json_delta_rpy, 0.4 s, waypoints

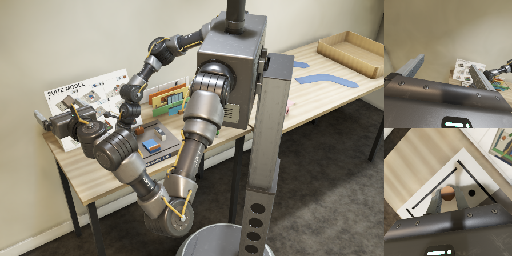R 586 -48 866, 43 15 -89, 33 -94 0, 31. L 466 442 1406, 82 -56 -7, -57 -82 -6, 110. Base. Camera -134 1226 2022, 21 -77 -60, -97 -26 1

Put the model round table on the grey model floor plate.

{"right": {"position": {"x": -0.2, "y": -0.8, "z": -5.7}, "rotation": {"roll": -0.7, "pitch": -0.2, "yaw": 0.0}, "grip": 0.00}, "left": {"position": {"x": -0.1, "y": -0.2, "z": 0.1}}, "base": {"forward": 0.3, "left": -0.1, "turn_left": 0.0}}
